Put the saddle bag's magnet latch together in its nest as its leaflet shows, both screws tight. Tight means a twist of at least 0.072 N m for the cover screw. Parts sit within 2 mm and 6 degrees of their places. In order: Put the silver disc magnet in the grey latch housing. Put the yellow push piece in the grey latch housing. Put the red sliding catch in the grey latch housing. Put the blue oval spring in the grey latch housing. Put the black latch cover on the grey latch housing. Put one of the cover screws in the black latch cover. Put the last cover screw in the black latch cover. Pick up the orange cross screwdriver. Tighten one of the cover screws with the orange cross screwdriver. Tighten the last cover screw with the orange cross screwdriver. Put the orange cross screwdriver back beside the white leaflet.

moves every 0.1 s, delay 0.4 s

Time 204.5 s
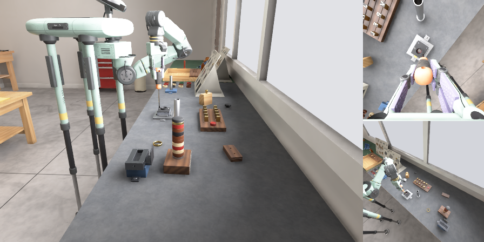C521 R472554540500600501414501449031e501529617

R501500498499443500500e500499500
R501500499500444500500e500500499
R501500499500443500500e502503498
R501500499500443500500e502503498
R502500499500442500500e501501499
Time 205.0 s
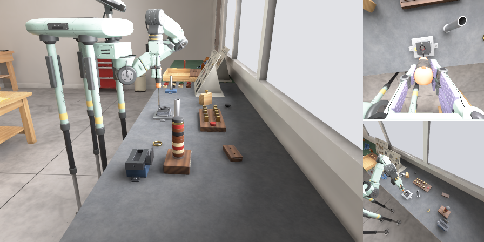C521 R471553540500600500493500400031e495519622

R501500500500443500500e500499500
R501500500500444500500e499498502
R501500501500443500500e498498502
R501500501500442500500e498499502
R501499501500442500500e499500502
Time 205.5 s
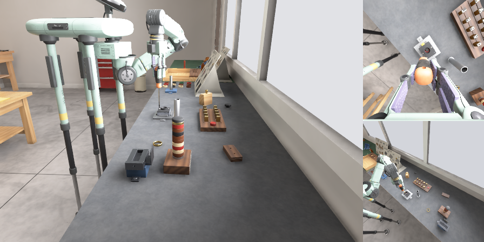C521 R472553539500600500583500445031e495519622

R501499501500442500500e500500502
R501500502500442500500e500500502
R501500502500443500500e500501502
R500500501500443500500e502504500
R500499501500444500500e502503500
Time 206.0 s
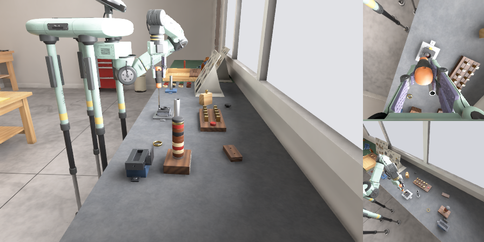C521 R473553539500600500590500545031e494519623

R499500501500443500500e499498502
R499500501500446500500e501501501
R499502501500466500500e503505500
R500505500500488500500
R500505500500498500500
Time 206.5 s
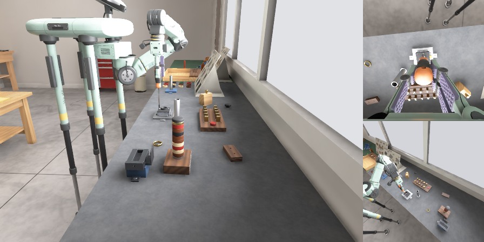C521 R473553540500600500505500600031e495519623

R500504500
R500503500
R500503500
hold
hold
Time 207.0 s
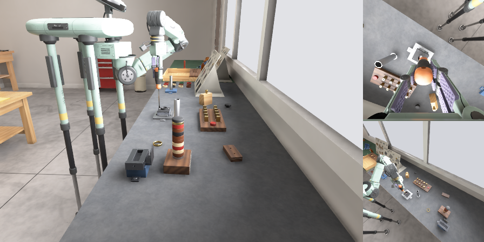C521 R473554540500600500455500589031e495520623

R500503500500522501500
R501503499500544501500
R501503498500554501500e514522487
R501503498500555501500e506509494
R500503498500555500500e504506497
R500503498500555500500e504507496
R500503498500555500500e501503498
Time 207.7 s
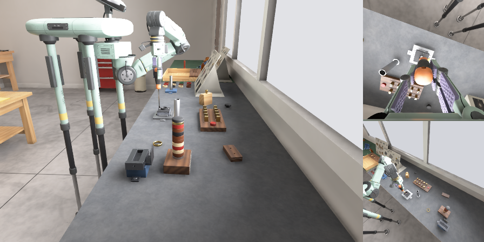C521 R473554540500600500484500599031e499526620

R500503499500556500500e499499502
R499503499500556500500e500499502
R499503499500554500500e502503498
R499503499500554500500e501502499
R499503499500556501500e500501500
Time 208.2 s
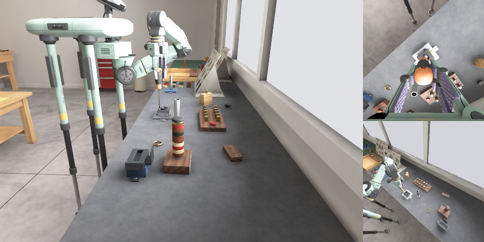C521 R473554540500600500574500568031e501529617

R499503499500556501500e500500501
R498503500500551500500e501502500
R499503500499537500500e499500503
R500503500499522501500
R500503499500514501500
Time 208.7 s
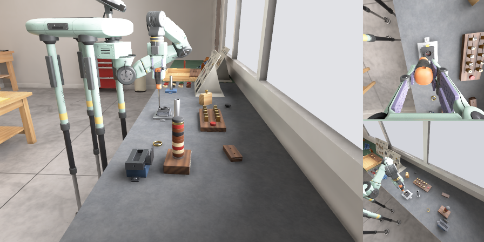C521 R472555539500600500596500474031e501528617

R499503499500512500500e503505498
R499503500500512500500e499498503
R500503500499512501500e497495507
R500503500499512501500
R500503500500512501500
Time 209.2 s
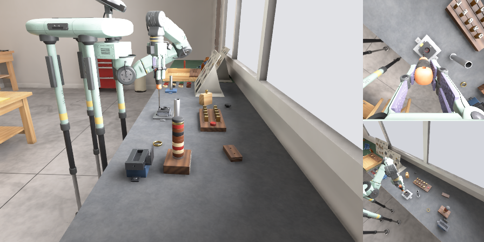C521 R472555539500600501565500424031e501529616

R500503499500513501500e503507497
R500503500500513501500
R499503500499512500500e500501502
R499503500500512501500e497495506
R500503499500512501500
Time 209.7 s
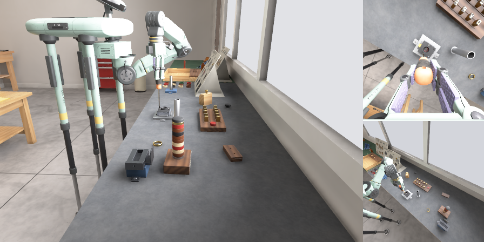C521 R472555539500600500548500412031e501528617

R500503500500513501500
R500503500500513501500e503506499
R500503500500512501500e499499504
R500503500500512501500e496494507
R500503500500513501500
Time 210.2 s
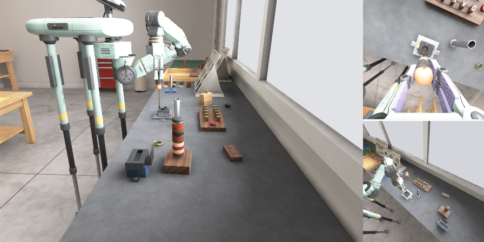C521 R471555539500600501527500404031e501528617

R500503500500515500500
R500503500500518500500e505509496
R500503500500519501500e502504501
R500503500500519501500e499499504
R500503500500519501500
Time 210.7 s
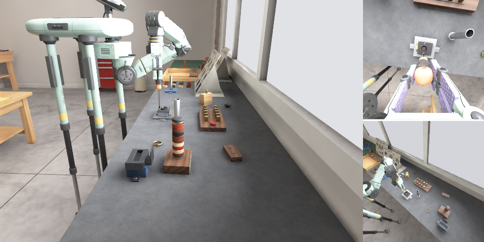C521 R472555540500600500505500400031e500527618

R500503500500520501500e501502502
R500503500500521501500e498497505
R500500500500493500500e501502499
hold
hold
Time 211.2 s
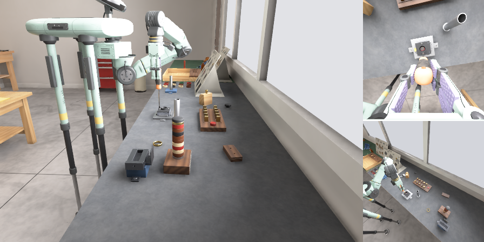C521 R471555540500600501474501404031e501529617

hold
hold
R500502500500511500500e497495505
R500503500499520500500e498498505
R500504500499515500500
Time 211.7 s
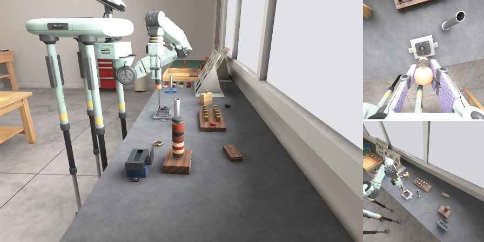C521 R472555540500600501473501404031e501529617

R500504499499506500500
hold
hold
R500503499499497500500
R500502499499494501500
